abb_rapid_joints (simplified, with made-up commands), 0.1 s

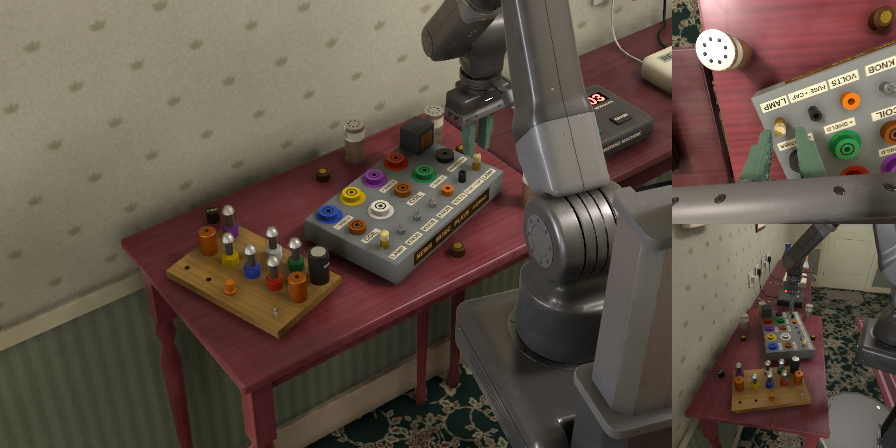R joints -2 42 97 0 41 163, 516 -46 900, 0 0 -100, -33 94 0, 24. Torso joints 494. Camera -954 607 2025, 75 -20 -63, -28 -96 -3
MoveAbsJ [-2.4,42.0,96.5,0.0,41.1,163.2], v10, fine, tool0;
g_MoveTo 23.6;
Set_torso [494.2];

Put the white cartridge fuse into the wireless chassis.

MoveAbsJ [-5.7,38.9,98.8,0.1,42.1,153.5], v200, fine, tool0;
g_MoveTo 15.6;
